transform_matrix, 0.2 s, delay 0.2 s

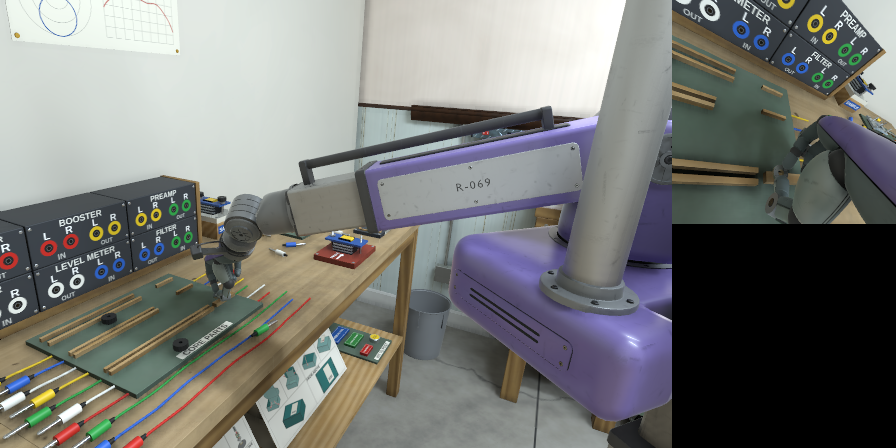R 508 468 27, 0 0 -100, 98 21 0, 0, tips 18 35 104, 19 59 104, 7 34 81, -8 30 73, -18 31 65. Base. Camera -312 568 466, 87 -37 -32, -38 -92 5
matrix: -0.210 0.978 0.002 0.508 0.978 0.210 0.001 0.468 0.001 0.002 -1.000 0.027; gripper: 0.000; thumb: 0.018 0.035 0.104; index: 0.019 0.059 0.104; middle: 0.007 0.034 0.081; ring: -0.008 0.030 0.073; little: -0.018 0.031 0.065
base: 0.000 0.000 0.000

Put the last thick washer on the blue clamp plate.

matrix: -0.210 0.978 0.001 0.509 0.978 0.210 0.002 0.469 0.001 0.001 -1.000 0.043; thumb: 0.018 0.042 0.100; index: 0.020 0.052 0.100; middle: 0.007 0.032 0.074; ring: -0.008 0.028 0.067; little: -0.016 0.031 0.061
